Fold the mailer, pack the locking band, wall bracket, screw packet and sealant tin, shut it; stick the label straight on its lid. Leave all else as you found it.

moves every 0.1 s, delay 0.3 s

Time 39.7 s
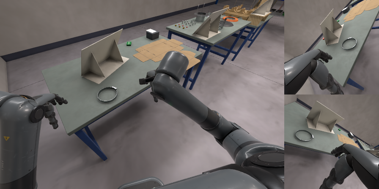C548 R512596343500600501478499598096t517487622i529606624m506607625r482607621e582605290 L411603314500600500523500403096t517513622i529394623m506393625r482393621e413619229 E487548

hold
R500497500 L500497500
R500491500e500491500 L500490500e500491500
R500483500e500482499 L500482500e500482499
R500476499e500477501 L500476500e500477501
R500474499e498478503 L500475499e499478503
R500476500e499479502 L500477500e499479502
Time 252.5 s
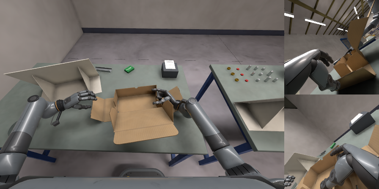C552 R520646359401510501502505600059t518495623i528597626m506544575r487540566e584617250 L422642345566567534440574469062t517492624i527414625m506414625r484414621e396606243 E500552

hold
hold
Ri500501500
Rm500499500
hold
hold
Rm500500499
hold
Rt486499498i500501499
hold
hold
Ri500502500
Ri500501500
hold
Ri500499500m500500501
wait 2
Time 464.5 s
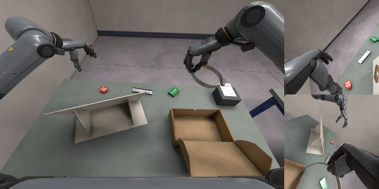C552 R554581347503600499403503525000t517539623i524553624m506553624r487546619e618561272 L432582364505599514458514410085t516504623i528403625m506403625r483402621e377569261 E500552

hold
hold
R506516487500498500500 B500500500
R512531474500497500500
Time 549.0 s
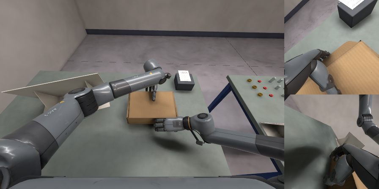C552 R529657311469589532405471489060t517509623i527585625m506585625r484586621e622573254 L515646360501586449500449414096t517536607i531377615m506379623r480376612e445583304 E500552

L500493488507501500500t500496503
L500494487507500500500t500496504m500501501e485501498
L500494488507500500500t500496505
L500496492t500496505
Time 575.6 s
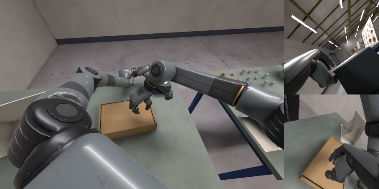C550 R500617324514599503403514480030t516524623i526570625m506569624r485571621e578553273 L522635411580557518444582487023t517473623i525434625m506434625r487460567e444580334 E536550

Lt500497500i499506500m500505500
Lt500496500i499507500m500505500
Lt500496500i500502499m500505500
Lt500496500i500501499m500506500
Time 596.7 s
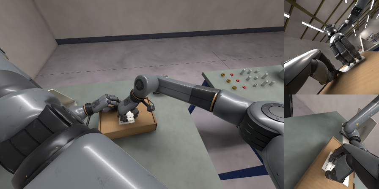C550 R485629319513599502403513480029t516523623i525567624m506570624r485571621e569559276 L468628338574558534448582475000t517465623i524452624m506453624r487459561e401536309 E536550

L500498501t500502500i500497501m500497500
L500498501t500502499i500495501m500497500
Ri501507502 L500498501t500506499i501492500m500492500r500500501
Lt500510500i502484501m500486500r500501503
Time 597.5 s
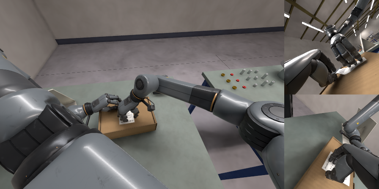C550 R485629319512599502403513480029t516523623i525568624m506570624r485571621e569559276 L468627338574558534448582475016t517474623i524443625m506441624r487459563e401534309 E536550

R501507500 L495501507500500500500r500500501
L494502508t495507501
Ri501508502 L493502509
L495502508t495507501
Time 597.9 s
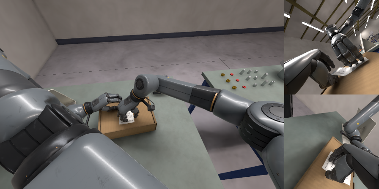C550 R485629320512599503403513480030t516523623i526569624m506570624r485571621e568559276 L468626339575558534448582475024t521476623i525436624m506436624r487460566e401534309 E536550

Ri501509502 L496502508
Ri501510502
hold
hold
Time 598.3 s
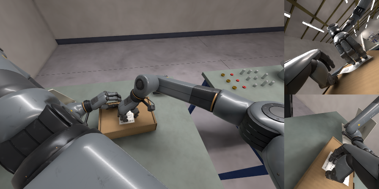C550 R485629320512599502403513480030t516523623i525568624m506570624r485571621e569559276 L466626342575558534448582475024t517476623i525436624m506436624r487460566e401534309 E536550

Ri501511502
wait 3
Ri501511501
Ri501512501
hold
hold
Lt498507501
Lt498506501
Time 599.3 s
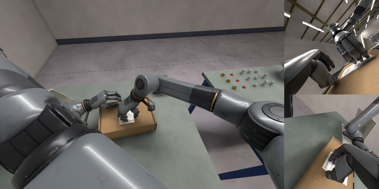C550 R485629320512599502403513480030t516523623i526569624m506570624r485571621e569559276 L466626343575558534448582475024t516476624i525436624m506436624r487460566e401534309 E536550

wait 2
R500505500499500498500i501512501 L499498506500499500500t499514500i501494500m500493500
R498503499498500498500 L498493511500497500500t499521499i501488500m500487500
R494503496498499499500 L497488517500493500500t500524498i501486500m500485500
R490503494498499499500 L497484523500489500500t499520498
R488503493498500498500i501509501 L499480528501486500500t500513498
R489503493i501507501e491493503 L499477533501484500500t497504499
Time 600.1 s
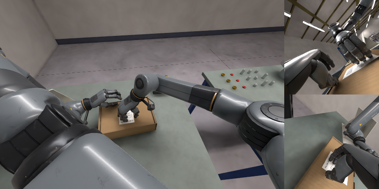C550 R485629319513599500403513480032t516523623i526572625m506570624r485571621e567559276 L465624345573558536449582473044t517487624i526427624m506427624r487460566e402531308 E536550

R493505496i501506502e494493502 L499476535500484500500t499493501
R498506498i500505502e497496501 L499475535500484501500t500487502
R500505500e496498502 L498475534500485501500t501487501
R500504502500501499500i501507501 L497477532500488500500t501490500
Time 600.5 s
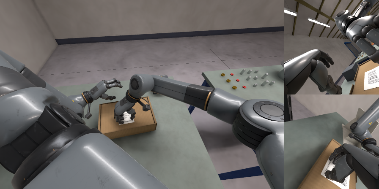C550 R480629317514599498403514480032t516523623i526573625m506570624r485571621e564558277 L464615359564558551456582462067t516504622i527421624m506420624r487460566e403524306 E536550

R498504508500507499500 L497482528500491500500t500494500e499494492
R497504515500512499500 L497488522500494500500
R497504517500515499500 L498494512
R497504517500516499500i500503500 L499499504
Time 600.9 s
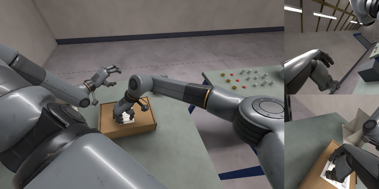C550 R480628317514599497403513482031t516523623i526572626m506570624r485571621e563557277 L463604374553558562464582455053t517489623i527420624m506420624r487460566e404518302 E536550

R497504517501516499500i500502500
R497503517501516499500i500501500
R497503516501515499500i500501500
R498503514501512499500i500500501
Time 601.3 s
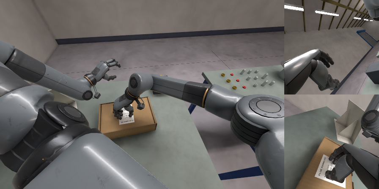C550 R478629324513599493401513503032t516523623i526574625m506570624r485571621e561556278 L462602378550558564466582453051t517487623i527420624m506420624r487460566e404518302 E536550

R500504509500508499500i500500501
R500505504i500499500
hold
R502505501501500499500
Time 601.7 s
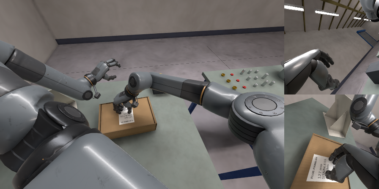C550 R477629330512599491404513523031t516523623i526571626m506570624r485571621e559555278 L462602378550558564466582453051t517487623i527420624m506420624r487460566e404518302 E536550

hold
hold
hold
hold
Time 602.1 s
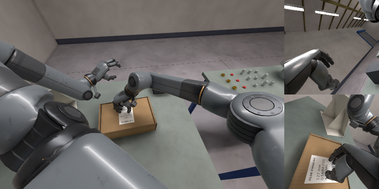C550 R476629330511599491404513524030t516523623i526570625m506570624r485571621e559555278 L462602378550558564466582453051t517487623i527420624m506420624r487460566e404518302 E536550

Ri500501500
L500501502
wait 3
R505503503m500500501
R508502504
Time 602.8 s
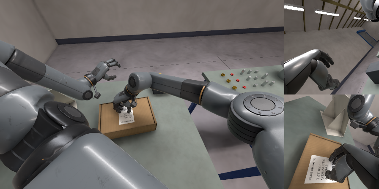C550 R476629330511599492404513524031t516523623i526570624m506570624r485571621e559555278 L462602378550558564466582453051t517487623i527420624m506420624r487460566e404518302 E536550

R514502505500499499500
R518502505500498499500
R519502503500497499500i500499500
R518502499500495499500
R514502492499492499500i500498500
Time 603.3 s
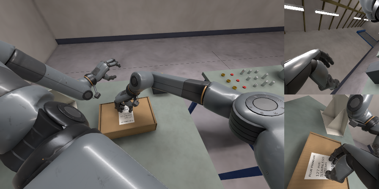C550 R480629331512599492404513523031t516523623i526571625m506570625r485571621e562555277 L462602378550558564466582453051t517487623i527420624m506420624r487460566e404518302 E536550

R509502484499490500500
R508502481500489499500
R508502480500488499500
R508502480499488499500m500501500
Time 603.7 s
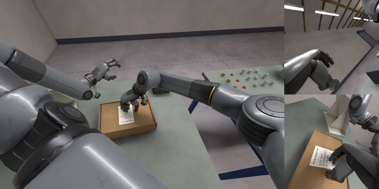C550 R486629329512599493402513514030t516523623i526570625m506570625r485571621e567555276 L462602378550558564466582453051t517487623i527420624m506420624r487460566e404518302 E536550

R507503480499488499500m500502500
R506504485499491499500
R505502489499495499500
R507490491499497499500i500502501m500501501
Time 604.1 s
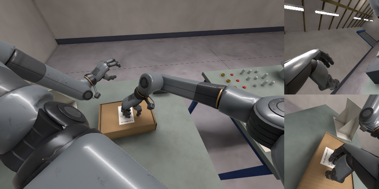C550 R489629321514599496401513497029t516523623i526569625m506569624r485571621e572555275 L462602378550558564466582453051t517487623i527420624m506420624r487460566e404518302 E536550

R508479493m500501501
R505482497i500501500
R501493498500500500500m500499500
hold
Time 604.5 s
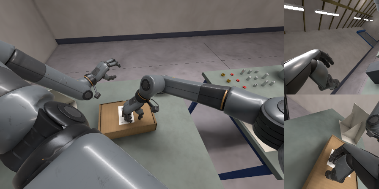C550 R492624317514599496401514490031t516523623i526570625m506571625r485571621e575552274 L462602378550558564466582453051t517487623i527420624m506420624r487460566e404518301 E536550

hold
R512489494500501500500t500497501i500503500m500503500r500503500 Lt500503500i500496500m500497500
R524478487500502500500t500491501i501508500m500509500r499508500 Lt500508500i501491500m500491500
R531474484500503501500t500486500i501513500m500514500r499513500 Lt500514500i501486500m500486500
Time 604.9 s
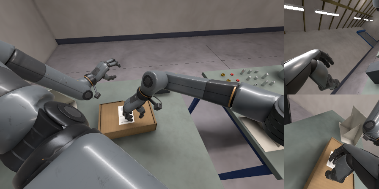C550 R492623316514599496401514490031t516523623i526570625m506570625r485571621e576551274 L462602378550558564466582453051t517487623i527420624m506420624r487460566e404518301 E536550

R534476484500504502500t500483500i502516500m500516500r499514500 Lt500514500i501486500m500486500
R536479485501504503500t500485500i501515500m500514500r499514500
R539481485501505505500i501509500
R541481485501505506500
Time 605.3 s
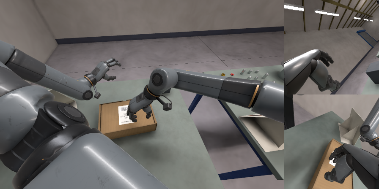C550 R502614311513599496401513494051t516513624i527580625m506581625r484581621e590544266 L462602378550558564466582453072t517497624i528409625m506409624r487460566e404518302 E536550

R541481485501505505500
R541482484501505505500
R537484486501504505500
R523490491
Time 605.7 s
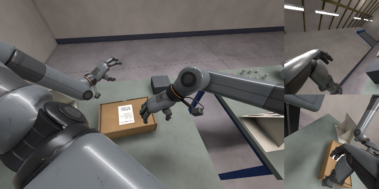C550 R519605305506600499400506501075t516501624i528592625m506592625r483592621e607541250 L462602378551558564466582453085t516504623i528403624m506403624r487460566e404518301 E536550

R508497497500501501500
hold
R499500501
hold
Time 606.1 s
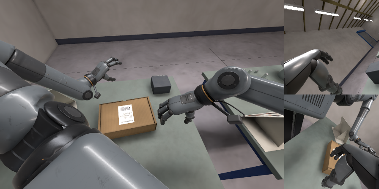C550 R531599300500600500400500506075t516500624i528592625m506592625r483592621e614542239 L462602378550558564466582453085t516504623i528403624m506403624r487460566e403518302 E536550

hold
L501499499
L500499498
hold
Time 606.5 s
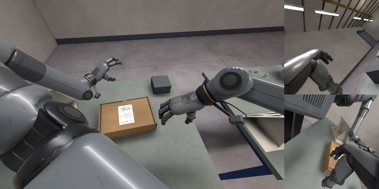C550 R532599300500600500400500506075t516501624i528592625m506592625r483592621e614541238 L462602378550558564466582453085t516504623i528403624m506403624r487460566e404518301 E536550

hold
hold
hold
hold
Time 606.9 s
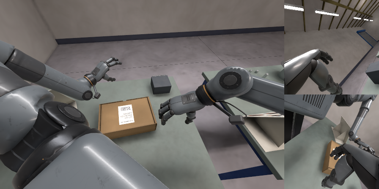C550 R532600300500600500400500506075t516501624i528592625m506592625r483592621e614541238 L462602378550558564466582453085t516504623i528403624m506403624r487460566e404518301 E536550

hold
hold
hold
hold
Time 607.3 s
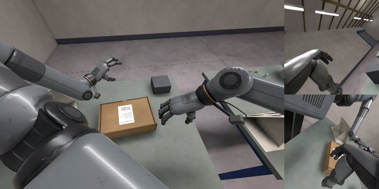C550 R532600300500600500400500506075t516501624i528592625m506592625r483592621e614541238 L462602378550558564466582453085t516504623i528403624m506403624r487460566e404518301 E536550

hold
hold
hold
hold
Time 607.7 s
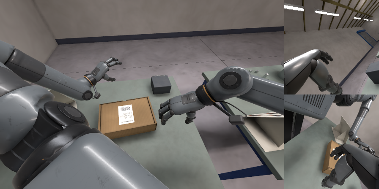C550 R532600300500600500400500506075t516501624i528592625m506592625r483592621e614541238 L462602378550558564466582453085t516504623i528403624m506403624r487460566e404518301 E536550

done
